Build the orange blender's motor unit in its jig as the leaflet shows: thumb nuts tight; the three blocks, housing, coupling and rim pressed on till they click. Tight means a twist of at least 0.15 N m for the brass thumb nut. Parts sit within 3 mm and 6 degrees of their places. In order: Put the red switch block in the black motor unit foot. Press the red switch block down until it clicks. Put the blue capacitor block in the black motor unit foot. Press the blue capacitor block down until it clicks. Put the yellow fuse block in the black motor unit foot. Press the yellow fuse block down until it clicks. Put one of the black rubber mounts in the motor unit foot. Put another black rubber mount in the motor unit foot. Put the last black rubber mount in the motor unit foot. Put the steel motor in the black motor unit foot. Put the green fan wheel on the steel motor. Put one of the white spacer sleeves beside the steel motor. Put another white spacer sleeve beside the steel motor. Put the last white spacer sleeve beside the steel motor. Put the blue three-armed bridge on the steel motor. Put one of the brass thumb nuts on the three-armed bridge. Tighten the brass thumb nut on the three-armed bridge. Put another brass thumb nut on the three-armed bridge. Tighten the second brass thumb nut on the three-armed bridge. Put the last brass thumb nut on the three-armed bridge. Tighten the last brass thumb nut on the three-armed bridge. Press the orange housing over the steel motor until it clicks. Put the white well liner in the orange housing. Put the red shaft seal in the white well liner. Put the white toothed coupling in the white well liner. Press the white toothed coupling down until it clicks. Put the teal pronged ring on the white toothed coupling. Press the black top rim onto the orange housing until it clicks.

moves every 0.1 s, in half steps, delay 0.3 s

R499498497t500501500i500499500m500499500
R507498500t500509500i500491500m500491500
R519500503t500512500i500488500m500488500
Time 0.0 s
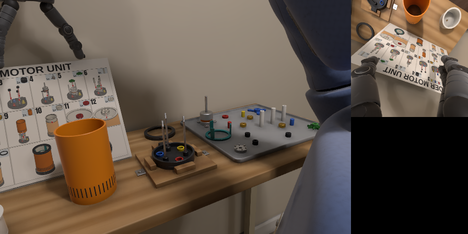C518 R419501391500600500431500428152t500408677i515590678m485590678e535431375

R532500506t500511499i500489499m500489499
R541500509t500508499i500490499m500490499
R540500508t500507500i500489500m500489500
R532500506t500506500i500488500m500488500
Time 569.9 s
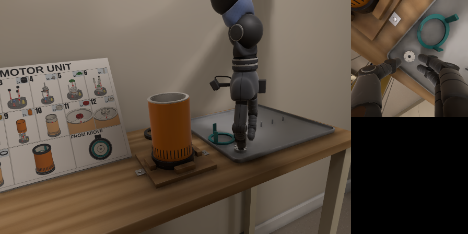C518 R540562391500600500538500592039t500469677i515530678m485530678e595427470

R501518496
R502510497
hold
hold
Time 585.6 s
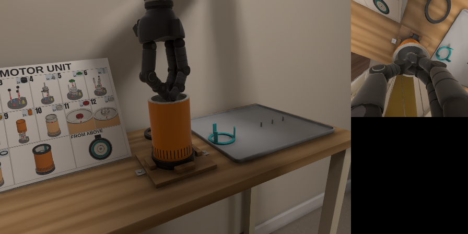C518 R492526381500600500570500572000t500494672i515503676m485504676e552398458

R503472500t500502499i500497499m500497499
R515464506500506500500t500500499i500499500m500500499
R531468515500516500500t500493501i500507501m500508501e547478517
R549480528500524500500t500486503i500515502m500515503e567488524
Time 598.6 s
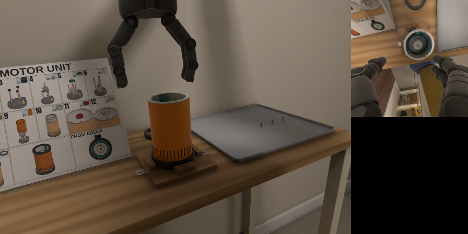C518 R488514373500600500598500519117t500429677i515569679m485569678e544379450

R488530595e551520529
R487530597e546520526
R485530595e542520523
R488530595e536522519
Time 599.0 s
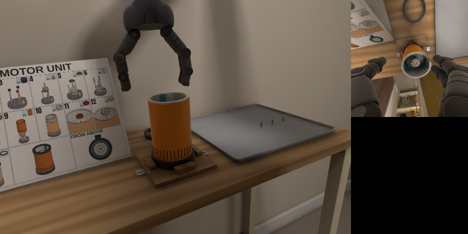C518 R485520390501600500598500519117t500429677i515569679m485569678e553383456

R488530595e533522516
R488534595e527524514
R488544585e516532512
R491568553e501544508
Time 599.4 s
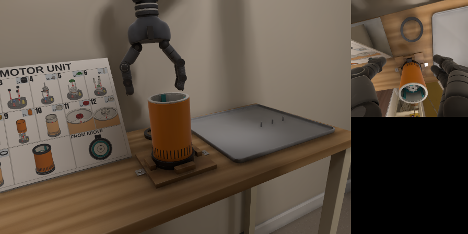C518 R482527412501600500598499519117t500429677i515569679m485569678e562387461

R498590520e489560505
R498594503e480570500
R500586497
R502566494e498564503
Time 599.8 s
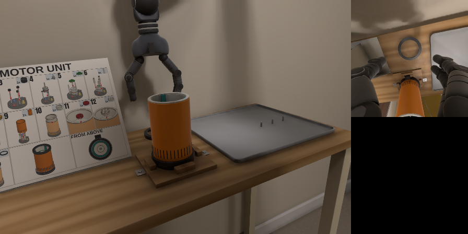C518 R480539431501600499598499519117t500429677i515569679m485569678e565394463

R503544492
R501520496
Re514526505
Re515522506
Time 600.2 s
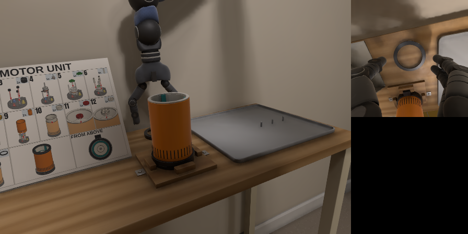C518 R479558432501600500598499519117t500429677i515569679m485569678e562408463

hold
R500496497
hold
hold
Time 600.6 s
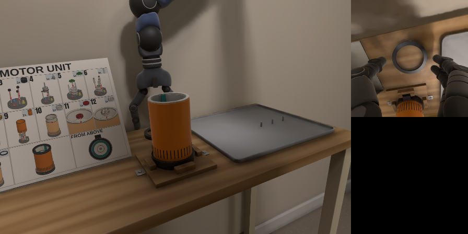C518 R480561431500600500598500519117t500429677i515569679m485569678e563412463

R502516494
R503532492
R502534494
R501524496
R500510497
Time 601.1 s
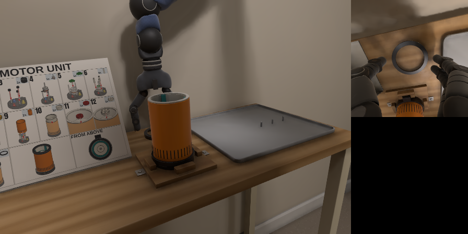C518 R480564431500600500598500519117t500429677i515569679m485569678e562413463

hold
hold
Ri500501500
R501498498t500505500i500497500m500497500
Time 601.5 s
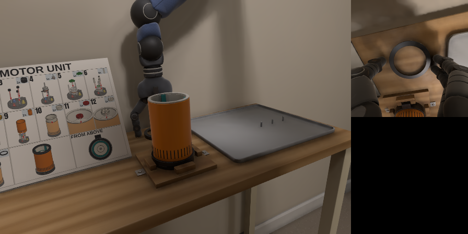C518 R480568431500600500598500519118t500429677i515569678m485569678e561417463

Ri500496500m500496500
Rm500496500
R501498496t500504500i500495500m500495500
Ri500495500m500495500
Ri500495500m500495500
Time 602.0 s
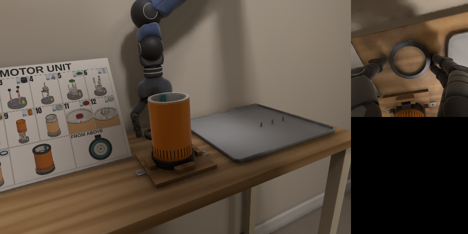C518 R480568431500600500598500519114t500431676i515568678m485568678e561417463

R500498497t500503500i500495500m500495500
Ri500495500m500495500
Rt500503500i500495500m500495500
Rt500499500i500495500m500499500
Rt500501500i500499500m500499500
Rt500505500i500497500m500496500
